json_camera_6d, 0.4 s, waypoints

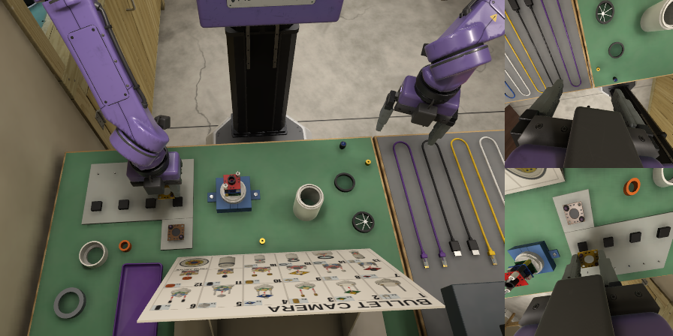R -187 47 789, 0 46 89, -100 5 -3, 35. L 314 -78 743, 1 47 89, -94 -29 16, 94. Base. Camera 796, 0 -46 -89
{"right": {"position": [-0.187, 0.047, 0.789], "rotation": [0.057, 0.886, -0.460, -0.998, 0.049, -0.031], "gripper": 0.035}, "left": {"position": [0.314, -0.078, 0.743], "rotation": [-0.327, 0.837, -0.438, -0.945, -0.287, 0.157], "gripper": 0.094}, "base": [0.000, 0.000, 0.000]}

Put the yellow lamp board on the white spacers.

{"right": {"position": [-0.074, 0.014, 0.751], "rotation": [0.065, 0.885, -0.461, -0.998, 0.055, -0.037], "gripper": 0.033}, "left": {"position": [0.314, -0.078, 0.743], "rotation": [-0.327, 0.837, -0.439, -0.945, -0.288, 0.156], "gripper": 0.094}, "base": [0.000, 0.000, 0.000]}
